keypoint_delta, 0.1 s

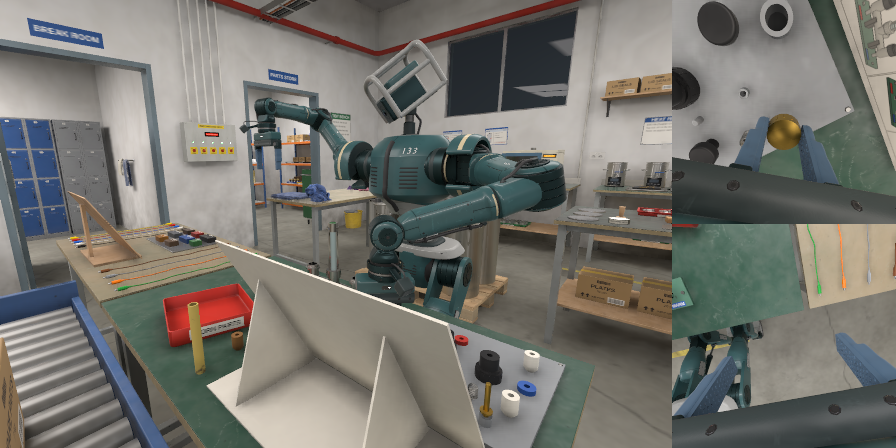R -250 32 1217, 0 100 0, -72 0 70, 110. L 91 353 600, -1 100 0, -100 -1 -4, 34. Base. Camera 395, 0 20 98, 100 2 0

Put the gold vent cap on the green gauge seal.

R500500500 L494449513512500495488500508 B500500500
